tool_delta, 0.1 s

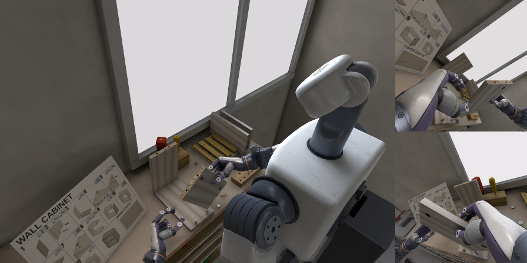R 84 804 683, -65 46 -61, -69 1 73, 10, tips 14 33 124, 24 59 125, 5 58 125, -10 43 56, -22 42 51. L -46 855 552, 72 -9 68, 69 0 -73, 36, tips 15 -21 124, 23 -73 126, 6 -72 125, -10 -40 66, -22 -39 60. Base. Camera 1031, 2 64 77, 100 -4 0

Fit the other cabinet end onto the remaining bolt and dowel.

R501493509500514500490t502525490i498489496m501488494r500500500l500500500 L500500500t500500500i500499500m500499500r500500500l500500500 B500500500
